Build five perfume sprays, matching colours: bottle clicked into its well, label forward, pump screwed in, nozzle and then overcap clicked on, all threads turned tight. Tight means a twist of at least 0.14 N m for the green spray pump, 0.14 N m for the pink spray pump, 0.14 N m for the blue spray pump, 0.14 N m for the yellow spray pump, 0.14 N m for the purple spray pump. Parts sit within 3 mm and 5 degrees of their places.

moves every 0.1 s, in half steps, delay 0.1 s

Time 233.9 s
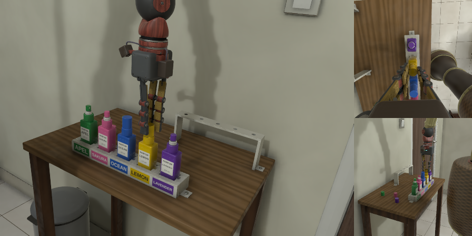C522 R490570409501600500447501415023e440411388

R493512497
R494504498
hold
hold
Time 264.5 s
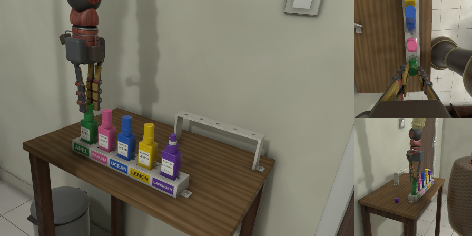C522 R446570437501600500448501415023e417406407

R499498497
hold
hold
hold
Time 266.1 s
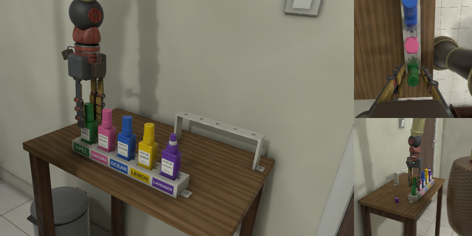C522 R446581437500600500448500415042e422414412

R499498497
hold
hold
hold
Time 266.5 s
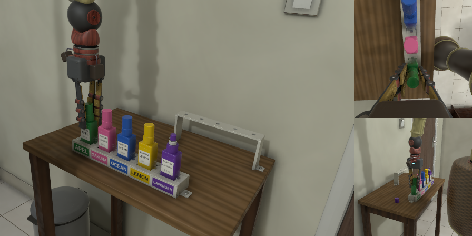C522 R446582436501600500448500415030e422414412

hold
hold
R496510494
R495522491
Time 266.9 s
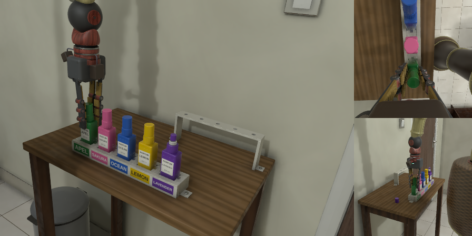C522 R446582437500600500448500415029e422414412

R494530489
R492532488
R495518491
R500504496
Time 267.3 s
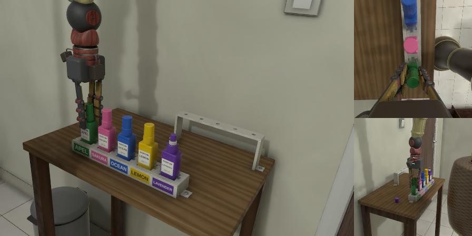C522 R446582437501600501448501415029e422415412

R500496496
R500492496
hold
hold
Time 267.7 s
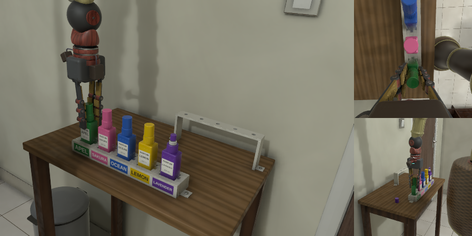C522 R446582437501600501448501415029e422414412

R500494496
R499496497499500502513
hold
hold
hold
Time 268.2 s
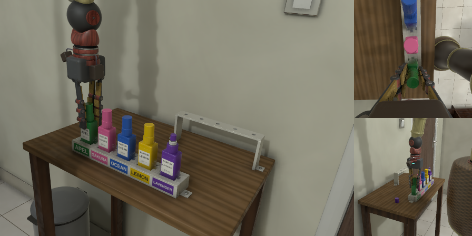C522 R446582437501600501448501415030e422414412

R501498498
hold
R501494496
R500476496
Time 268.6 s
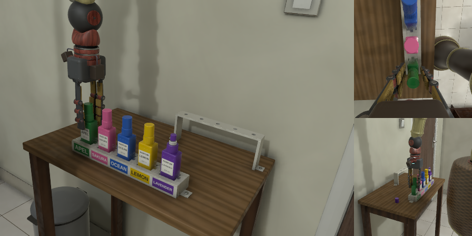C522 R446582437500600500448500415042e422414412

R499452497500500500497
R498416499
R497392501
R495404513
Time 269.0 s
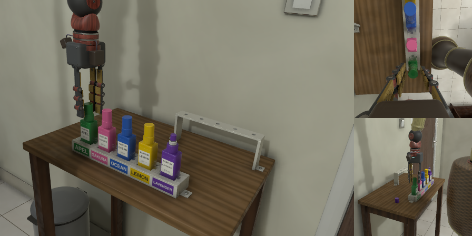C522 R446570437500600500448501415042e418407408

R488442530
R482502555
R476552577
R470582587
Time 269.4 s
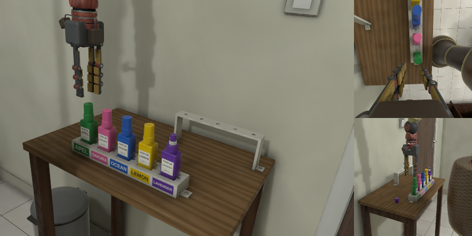C522 R443563445500600500448500415039e411400406

R469586589
R471592574
R475594557
R484582530
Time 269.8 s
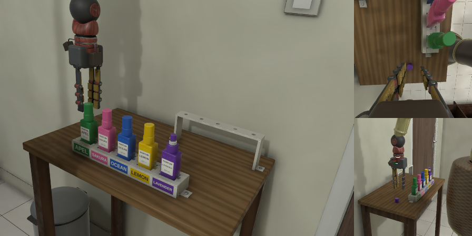C522 R438582463500600499448499415039e413416424

R493558512
R498528499
hold
hold
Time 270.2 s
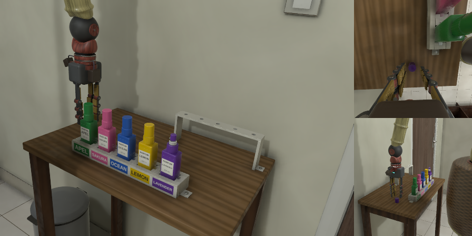C522 R436593466500600500448500415039e415427432

R500512500
R501528503
R501534503
R500530500500500500474
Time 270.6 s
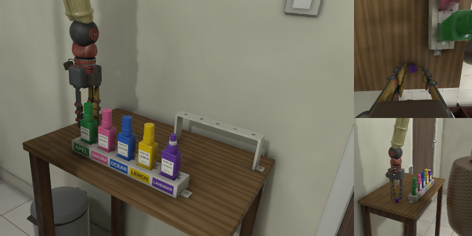C522 R436596467500600500448500415039e415430433

R499518497
R500506496
hold
R500498496
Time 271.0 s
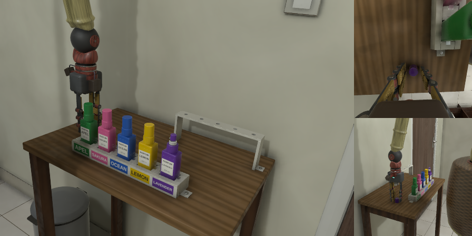C522 R436600467500600500448500415039e416434435

hold
hold
hold
hold
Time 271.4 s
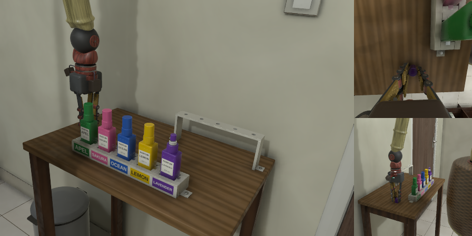C522 R436600467500600500448500415023e416434435

R499476497
R501450496
R510412491
R519388479500498500500
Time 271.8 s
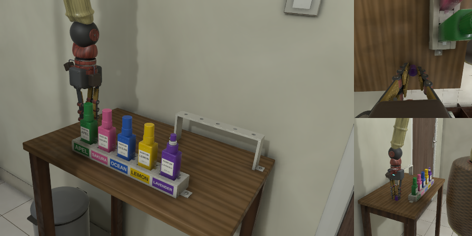C522 R437594467500600500448500415023e415430433

R533380466500494500500
R550388451499490502500
R568408437499488502500
R581428425497486501500
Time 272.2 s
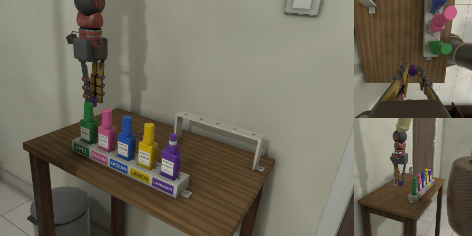C522 R444571459500600501452501412023e414412420

R588452414498486499500
R592466409498484499500
R595478406498484499500
R598482405498484499500
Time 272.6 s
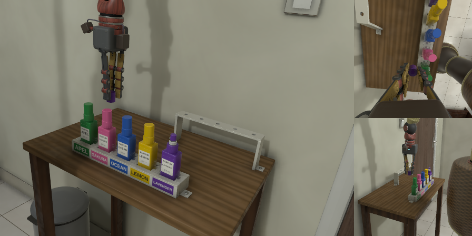C522 R462562442499600501462501408023e420404405

R596486405499484497500
R598484405499482497500
R596484405497482497500
R596486405496484499500
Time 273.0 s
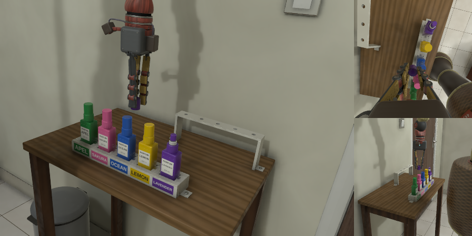C522 R482559422500600502473501404023e429404394

R595488406498484499500
R590486413499484497500
R568490430499486497500
R546490454
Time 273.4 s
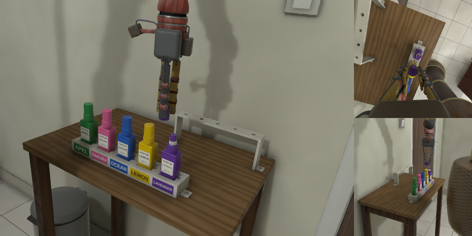C522 R501557404500600501484501401023e438406384

R522494477498496499500
hold
hold
hold
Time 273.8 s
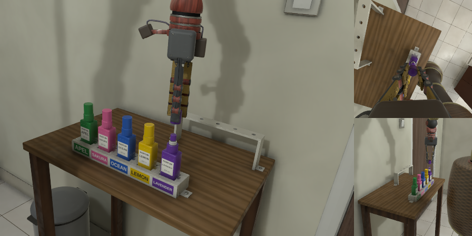C522 R506556400500600501487501401023e441407380

hold
hold
hold
R496498500
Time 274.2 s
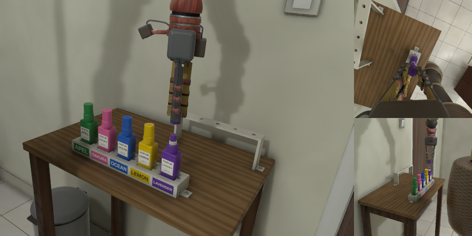C522 R506556399500600501487500401023e441407380

hold
hold
hold
R496510499
R496524499
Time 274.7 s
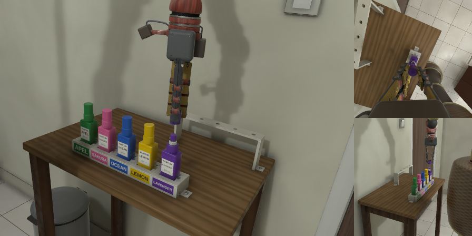C522 R506556400500600500487500401023e441407380

R496538499
R498540499
R498534499501508498500
R496526499501520498500
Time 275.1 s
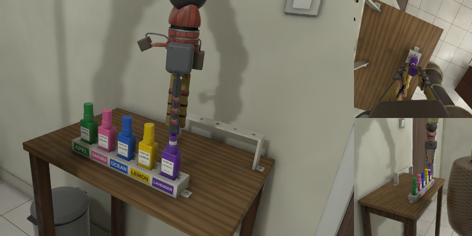C522 R506564399500600500487500401023e445411381

R496516500500534500500
R496512500500546500500
R496510500498546499500
R496510499498540499500
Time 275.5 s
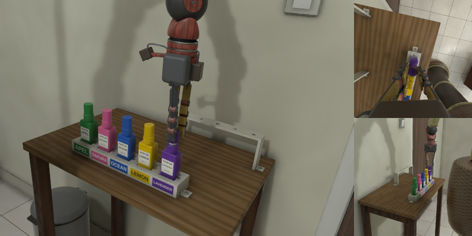C522 R506568399500600501465501406023e447414382

R494512498500524500500
R490518498
R488526497500502500500
R490528498
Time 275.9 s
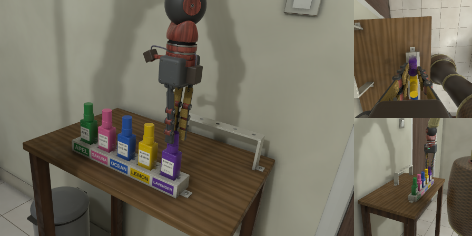C522 R505570399501600500448501415023e448415382

R494518498
R496506499
R496504499
hold
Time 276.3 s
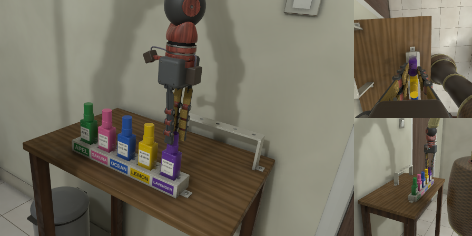C522 R505570399500600500447500415023e448416383

hold
R494504498500498500519
hold
R496504499500500500500
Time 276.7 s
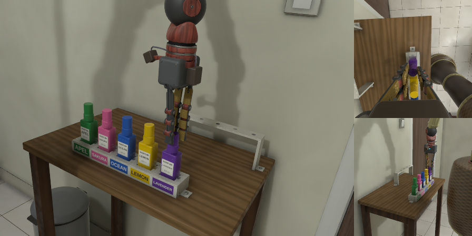C522 R505570399500600500448500415023e448415383

hold
hold
hold
R496494499
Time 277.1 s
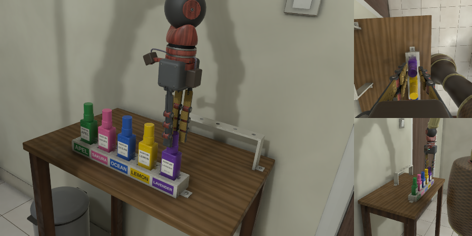C522 R505571399500600500447500415036e448416383

hold
R496500500
R497510501
R497524501
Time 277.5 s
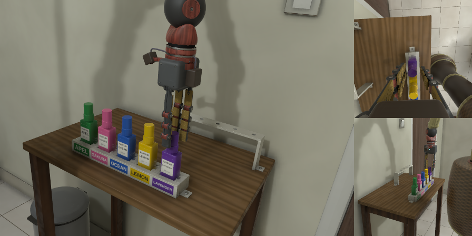C522 R505571399500600500447500415042e448416383

R500540500
R498544499
R498532499
R497516501501500498477
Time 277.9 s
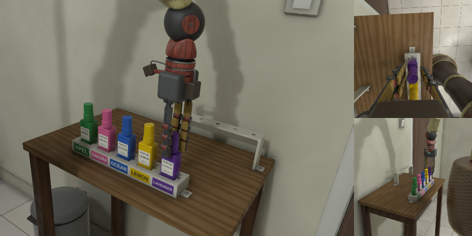C522 R505579399500600500448500415042e452422384

R496506500
hold
hold
hold
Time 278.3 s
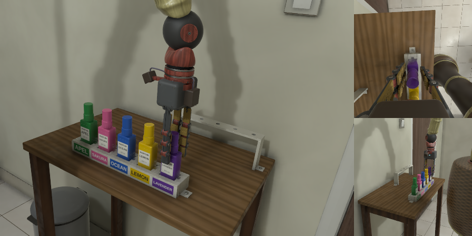C522 R505582399500600500447500415042e453423384

hold
hold
hold
hold
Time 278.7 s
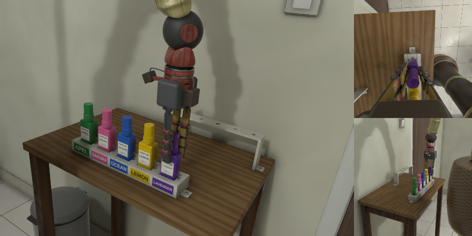C522 R506582399500600500447500415030e453423384

R493510497
R488522497
R486528497
R486532497
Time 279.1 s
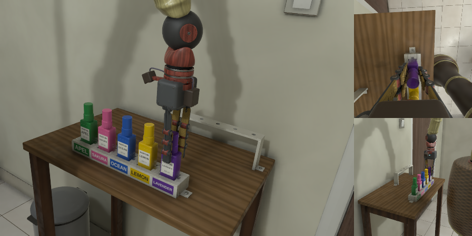C522 R505582399501600500448501415029e453424384

R491518496
R496504499
R498496499
R496492499
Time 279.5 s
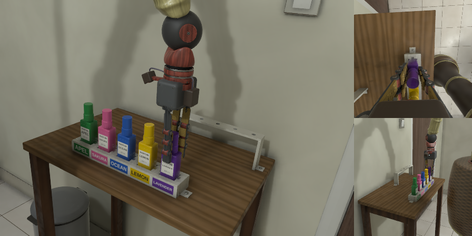C522 R506582399501600500448501415029e453424384

hold
hold
R496494499
R496496499499500502513
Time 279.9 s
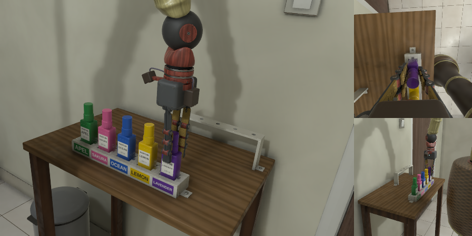C522 R506582399501600501448501415029e452423384

hold
hold
hold
hold
hold
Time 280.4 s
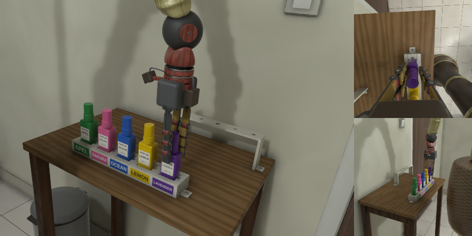C522 R505582399501600500448501415036e453423384

R497498501
hold
R497494501
R497480501
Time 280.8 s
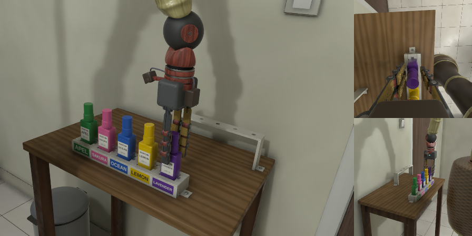C522 R506582399500600500448500415042e453424384

R496460499
R498426499
R500398500500500500540
R497382501500500500540
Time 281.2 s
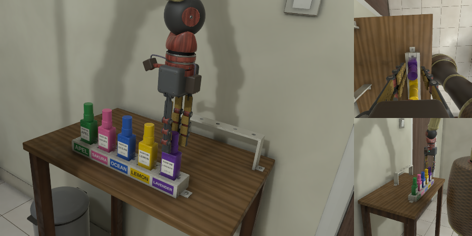C522 R506572399500600500448501415042e449418383

R494380500500500500540
R486382497500500500540
R471388491499500502540
R445408482499500502540
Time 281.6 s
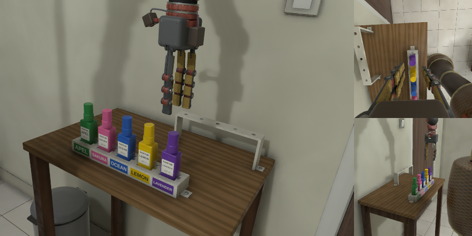C522 R504548399501600501448501415053e437403379

R425430477499500502540
R427458478499500502540
R448476484499500502540
R475490492499500502540
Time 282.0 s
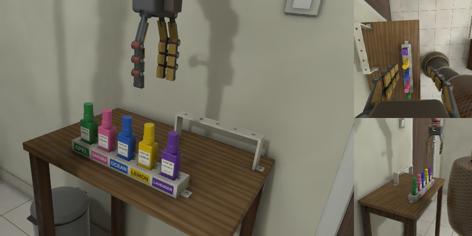C522 R490535395501600501448501415088e422391375

R494496498499500502540
hold
hold
hold
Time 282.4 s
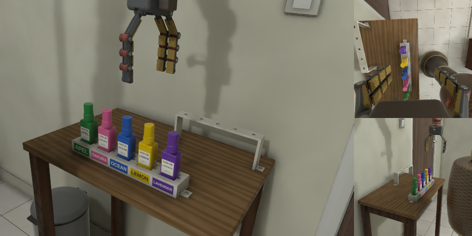C522 R489535394500600500448500415123e420390374

hold
hold
hold
hold
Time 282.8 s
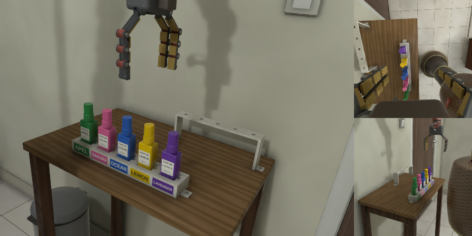C522 R489535394500600500448500415132e420390374

hold
hold
hold
hold
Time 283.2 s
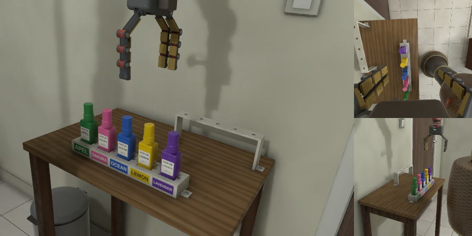C522 R489535394500600500448500415132e420390374

hold
hold
hold
hold
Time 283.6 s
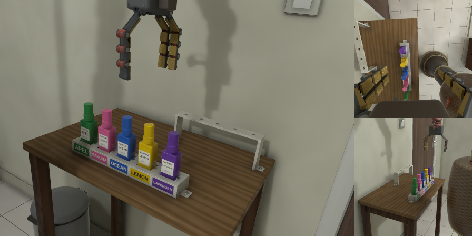C522 R489535394500600500448500415132e420390374

done
